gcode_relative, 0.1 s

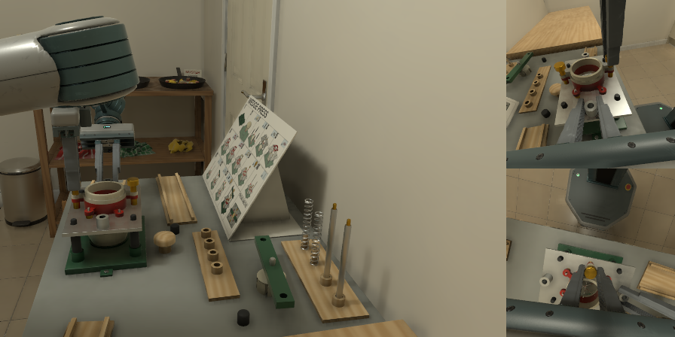R 401 0 958, 0 0 -100, -7 100 0, 25. L 461 95 916, -1 -83 -56, -100 1 -1, 24. Base. Camera 536 -932 1326, 25 90 -35, 97 -25 4

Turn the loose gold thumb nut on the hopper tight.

T1 G91 G1 X0.0 Y0.0 Z0.0 A0.0 B0.0 C-12.2 S19.2
T2 G91 G1 X0.0 Y0.0 Z0.0 A0.0 B0.0 C0.0 S13.9
